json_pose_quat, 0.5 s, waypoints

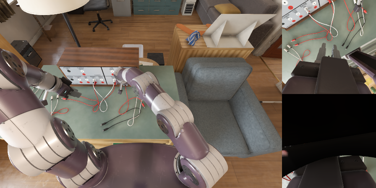R 624 114 51, 41 0 -91, 0 -100 0, 11. L 415 339 234, 29 -24 -93, -65 -76 0, 23. Base. Head 0 55. Camera 42 2 783, 56 0 -83, 0 -100 0
{"right": {"position": [0.624, 0.114, 0.051], "rotation": [0.002, 0.978, -0.002, 0.209], "gripper": 0.011}, "left": {"position": [0.415, 0.339, 0.234], "rotation": [0.065, 0.920, -0.340, 0.182], "gripper": 0.023}, "base": [0.000, 0.000, 0.000], "head": [-0.001, 0.961]}

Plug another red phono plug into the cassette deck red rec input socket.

{"right": {"position": [0.620, 0.115, 0.056], "rotation": [0.001, 0.978, -0.001, 0.209], "gripper": 0.026}, "left": {"position": [0.414, 0.336, 0.234], "rotation": [0.066, 0.918, -0.346, 0.182]}}
